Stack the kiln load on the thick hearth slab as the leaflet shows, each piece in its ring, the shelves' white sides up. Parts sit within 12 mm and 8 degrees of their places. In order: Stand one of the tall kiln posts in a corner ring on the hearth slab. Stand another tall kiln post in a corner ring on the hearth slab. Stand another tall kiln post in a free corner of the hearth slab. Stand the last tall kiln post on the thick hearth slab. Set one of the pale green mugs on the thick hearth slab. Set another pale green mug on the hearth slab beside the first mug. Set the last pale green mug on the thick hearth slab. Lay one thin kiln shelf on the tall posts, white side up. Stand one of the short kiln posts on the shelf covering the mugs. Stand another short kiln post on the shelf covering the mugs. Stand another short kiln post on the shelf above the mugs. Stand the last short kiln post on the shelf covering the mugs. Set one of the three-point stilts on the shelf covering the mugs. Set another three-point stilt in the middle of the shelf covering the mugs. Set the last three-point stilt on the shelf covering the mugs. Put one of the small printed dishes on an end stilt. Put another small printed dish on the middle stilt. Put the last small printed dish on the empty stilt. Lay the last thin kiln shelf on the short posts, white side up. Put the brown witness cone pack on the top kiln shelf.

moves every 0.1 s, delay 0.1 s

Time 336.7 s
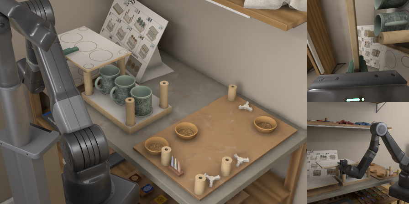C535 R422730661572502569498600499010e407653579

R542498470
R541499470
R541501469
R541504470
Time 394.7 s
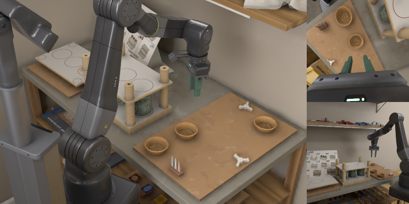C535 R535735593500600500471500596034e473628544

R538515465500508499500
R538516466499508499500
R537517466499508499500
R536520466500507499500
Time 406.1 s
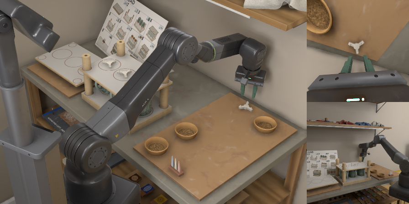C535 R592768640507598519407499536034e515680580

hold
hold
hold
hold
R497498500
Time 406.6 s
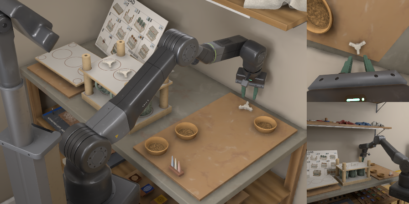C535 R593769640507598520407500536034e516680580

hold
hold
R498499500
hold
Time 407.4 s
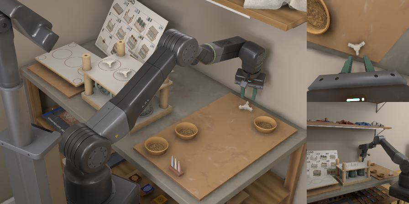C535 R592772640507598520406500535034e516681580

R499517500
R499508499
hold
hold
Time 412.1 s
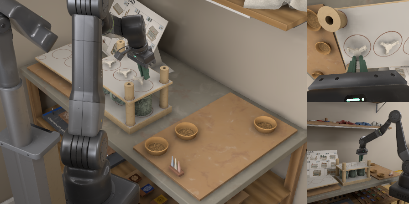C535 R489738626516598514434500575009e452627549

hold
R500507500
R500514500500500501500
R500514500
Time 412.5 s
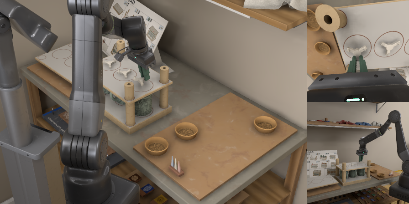C535 R489741626516598513434500575009e452627550

R500509500501500500514
R499504499
R499501499
hold
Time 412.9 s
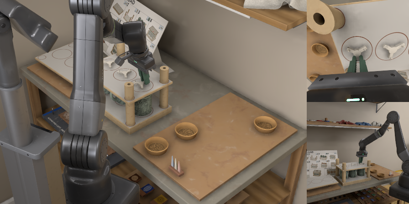C535 R489744627515598514434500575012e453628553

hold
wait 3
R501488498500500500540
R503478496499500501540
R511476489499499501540
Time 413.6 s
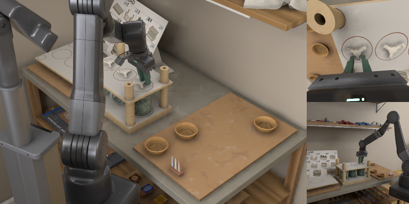C535 R489743627515598514434500575023e453628552

R521481480498498502540
R531489471497498503540
R538498466497498503540
R540505463497498503530
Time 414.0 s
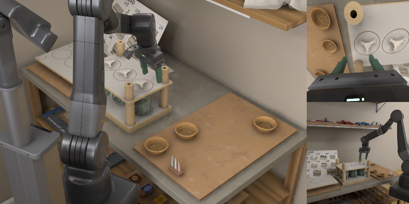C535 R497735619512599511432500573079e455625544

R539509463496498503500
R537516465496497502500
R536523468496497502500
R531532472497498503500
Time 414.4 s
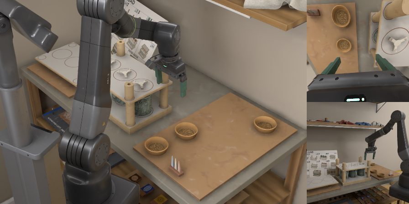C535 R515739603507600507429500571109e462626543

R525539476497498503500
R517545482497498503500
R510546489497498502500
R504538494497498501500
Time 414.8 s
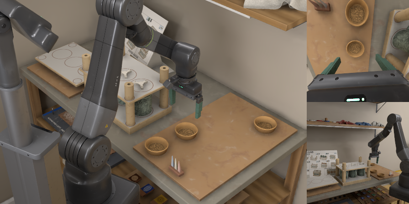C535 R526756593502600503427499568109e474631551

R501526497498499501500
R499512498
hold
R499499499
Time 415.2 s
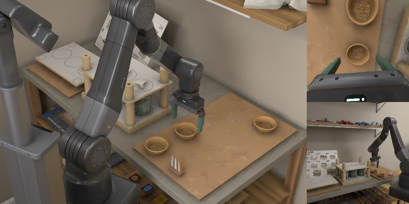C535 R527768592500600500426500567109e481637558

hold
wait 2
R499499500
R498499500
hold
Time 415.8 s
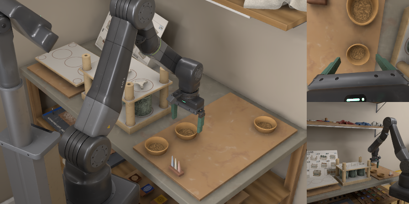C535 R527768592500600500426500567109e481637558

hold
hold
R499512499
R499524499
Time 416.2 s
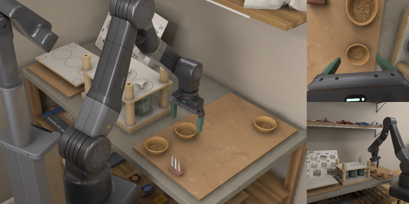C535 R527768592500600500426500567109e481637558

R499525500
R499518500
R499509499
hold
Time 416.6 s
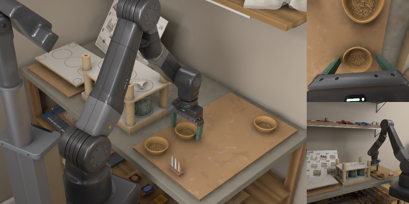C535 R527778592500600500426500567109e485641564

hold
R499499499501500500460
R499499499501500500460
R499499499500500500460
R499499500500500500460
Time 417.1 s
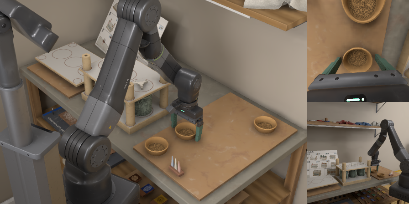C535 R527778592500600500426499567095e485642564

R499499500500500500490
R500499499500500500490
R500498499500500500490
R499488499
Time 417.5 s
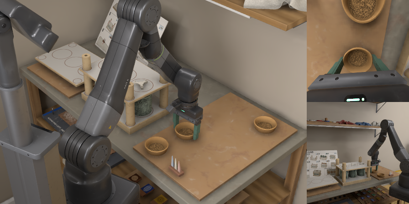C535 R527778592500600500426499567084e486642564

R498476500
R497463502
R495453504
R491449507
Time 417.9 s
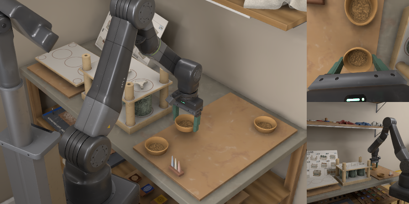C535 R526766592500600500426500567084e481637558

R487450511
R483453515
R479455518
R475459521500499500500
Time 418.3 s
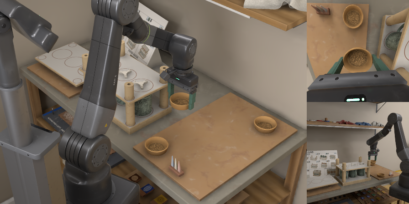C535 R520745598500600500426500567084e470629548

R472463524
R469467527500499500500
R467471529500498500500
R465475530
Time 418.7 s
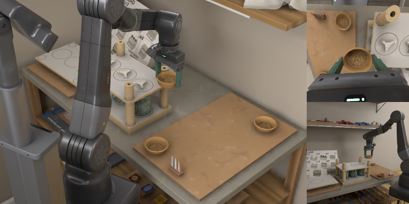C535 R508729609500600500425500566084e461626544

R464478531501498501500
R463481532501497501500
R463484533500497500500
R462486533500498500500
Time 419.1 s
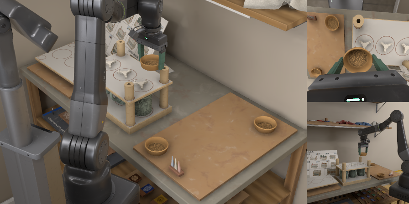C535 R492720623500600500422500563084e455626545

R462488533500498501500
R462491534500497501500
R461493534501497500500
R461497534501498500500
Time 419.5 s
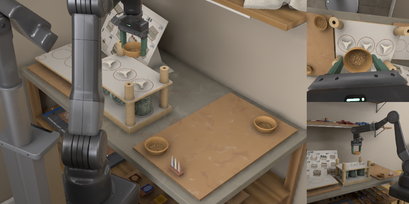C535 R475716638500600499420500560084e451628553

R462501533500498500500
R463509532500498501500
R465517531501497501500
R472528524
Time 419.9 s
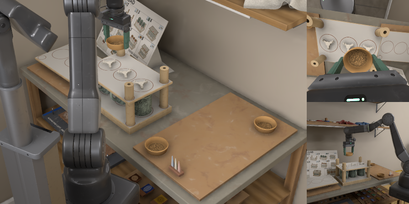C535 R458718653500600500418500558084e445633564

R480535516501498500500
R490532508
R497523502500499500500
R500511499
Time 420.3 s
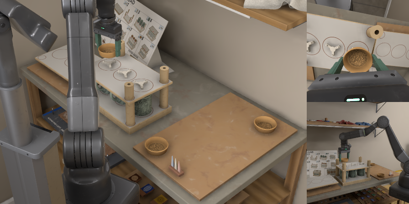C535 R451732660500600500417500555084e441639574

hold
R500499498
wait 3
R501498498
R502498498
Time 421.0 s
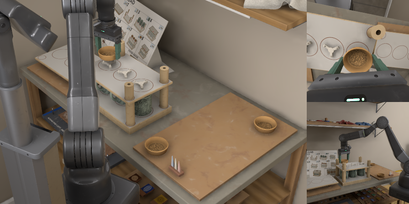C535 R451734660500600500416500555084e441640575

hold
hold
hold
R500506498
R499513498
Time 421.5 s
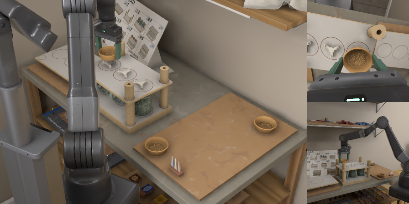C535 R451734660500600500416500555084e441640575

R499513499
R500509499501500500515
R501504498
hold
